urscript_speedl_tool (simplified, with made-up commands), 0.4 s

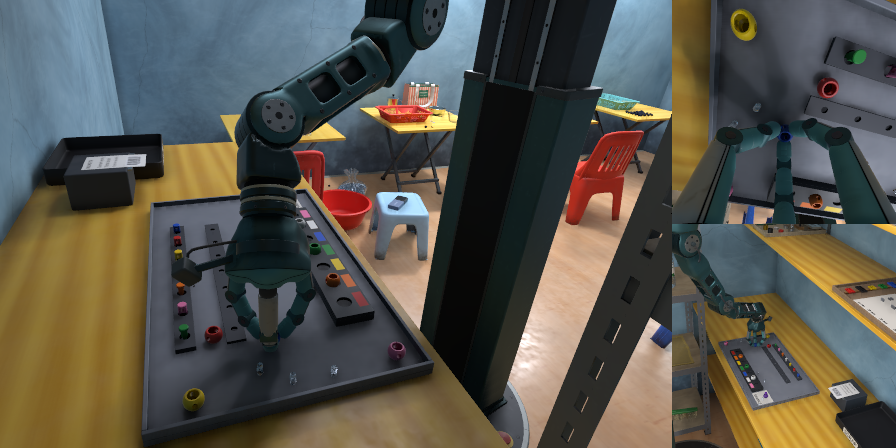R -61 364 408, 0 100 0, -10 0 99, 14, tips 0 -14 152, 14 8 151, -14 8 152. Base. Camera 394, 2 46 89, 100 -5 0

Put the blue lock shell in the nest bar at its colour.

speedl(in_tool([-0.007, 0.034, -0.060, 0.00, 0.00, 0.09]), a=5)
rq_move(255)
set_thumb([0.000, -0.011, 0.007])
set_index([0.015, 0.009, 0.013])
set_middle([-0.014, 0.009, 0.011])
set_base([0.000, 0.000, 0.000])
